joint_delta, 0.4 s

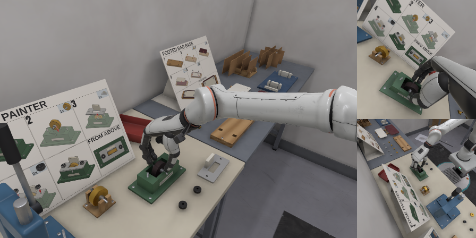R joints 4 12 99 2 38 -28, 700 -1 80, 0 0 -100, 99 11 0, 41, tips 21 35 176, 34 97 178, 9 98 177, -14 57 94, -30 55 85. Torso joints 328. Camera 283 455 643, 52 -66 -54, -75 -66 8

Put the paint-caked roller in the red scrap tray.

R500501505504492500489t500504500i500493500m500493500r500500500l500500500
